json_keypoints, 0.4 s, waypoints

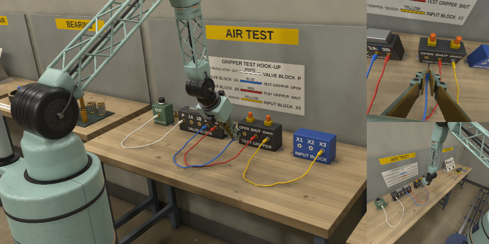R 869 -58 96, 56 -5 -83, -7 -100 1, 12. Base. Camera -595 -1039 909, 70 60 -38, 62 -78 -10
{"arm": {"points": [801.1, -52.2, 195.5, 869.6, -41.8, 96.2, 867.5, -74.0, 96.6]}, "base": [0.0, 0.0, 0.000]}

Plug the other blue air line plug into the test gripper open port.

{"arm": {"points": [824.6, -48.5, 183.1, 893.4, -39.7, 84.6, 893.1, -60.2, 84.7]}, "base": [0.0, -0.1, -0.001]}
